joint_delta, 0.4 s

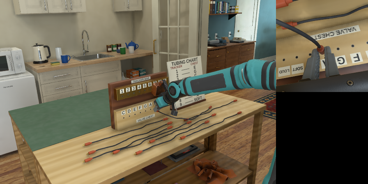R joints 62 -11 121 1 22 -1, 352 -556 84, 35 -66 -67, 88 47 0, 11. Base. Camera 610 638 568, -13 -95 -30, -99 14 -4

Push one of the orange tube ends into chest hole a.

R498513498499488502489 B500500500
